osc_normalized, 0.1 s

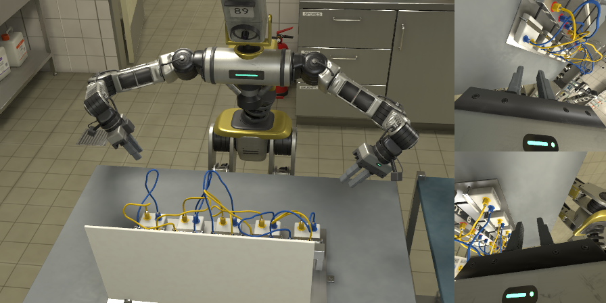R 379 -320 201, -9 47 -88, -98 -18 1, 28. L 471 338 210, 4 -65 -76, 29 -72 63, 28. Base. Camera 1820 221 1240, -81 -14 -57, -15 99 -4

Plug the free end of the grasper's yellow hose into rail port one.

[0.000, 0.000, 0.000, 0.000, 0.000, 0.000, 0.49, -0.060, -0.012, -0.002, 0.032, 0.141, 0.149, 0.48, 0.000, 0.000, 0.000]
